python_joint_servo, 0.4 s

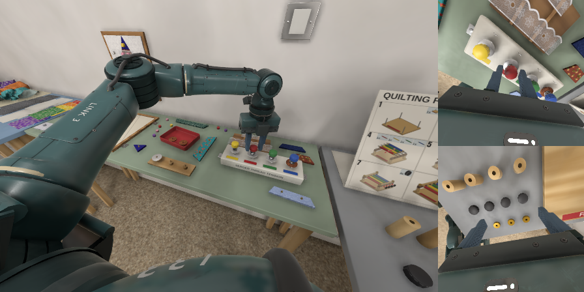R joints 25 115 -22 112 112 -86 11, 314 -475 141, 0 0 -100, 0 -100 0, 110. L joints 104 17 -103 79 105 -85 85, 513 53 83, 0 0 -100, 43 -90 0, 34. Torso joints 247. Base. Head 21 40. Camera 109 30 405, 72 27 -64, 35 -94 0
right.servo_j([0.429, 2.000, -0.378, 1.947, 1.963, -1.507, 0.193])
right.gripper.move(0.110)
left.servo_j([1.822, 0.299, -1.790, 1.374, 1.832, -1.478, 1.478])
left.gripper.move(0.034)
torso.move(0.247)
base.move(0.000, 0.000, 0.000)
head.move(0.359, 0.690)

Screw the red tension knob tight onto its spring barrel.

left.servo_j([1.834, 0.293, -1.810, 1.366, 1.852, -1.470, 1.773])
left.gripper.move(0.017)
